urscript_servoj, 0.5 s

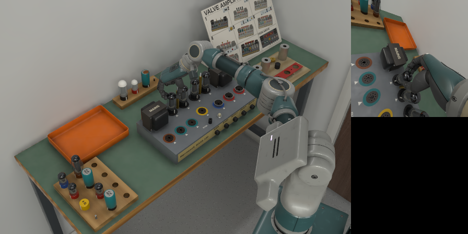R joints 78 62 -74 49 107 -63 -45, 623 -504 146, -2 0 -100, 91 42 -2, 27, tips 15 24 124, 24 66 125, 5 65 125, -10 42 56, -22 42 51. Torso joints 675. Base. Camera 33 492 1175, 35 -62 -70, -87 -50 0
servoj([1.3620, 1.0906, -1.2892, 0.8517, 1.8674, -1.1076, -0.7851])
rq_move(185)
set_thumb([0.015, 0.024, 0.124])
set_index([0.024, 0.066, 0.125])
set_middle([0.005, 0.065, 0.125])
set_ring([-0.010, 0.042, 0.056])
set_little([-0.022, 0.042, 0.051])
set_torso([0.675])
set_base([0.000, 0.000, 0.0000])

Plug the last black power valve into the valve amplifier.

servoj([1.3220, 1.0675, -1.2825, 0.8106, 1.8833, -1.0875, -0.8224])
rq_move(226)
set_thumb([0.018, 0.059, 0.111])
set_index([0.021, 0.049, 0.119])
set_middle([0.005, 0.050, 0.119])
set_torso([0.674])
set_base([0.000, 0.000, 0.0001])
